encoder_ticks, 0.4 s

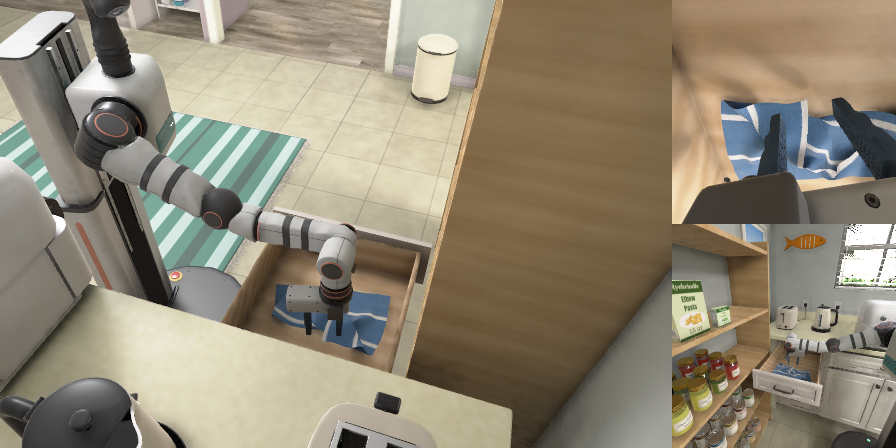R joints 58 12 33 1 -88 78, 559 -345 776, 3 -9 -99, -100 -3 -3, 54. Torso joints 697. Camera 581 -949 1699, -4 71 -70, 100 8 3
2707,2181,2423,2060,1041,2940,54,697

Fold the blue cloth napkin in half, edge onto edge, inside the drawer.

2663,2132,2432,1915,1117,2903,54,697
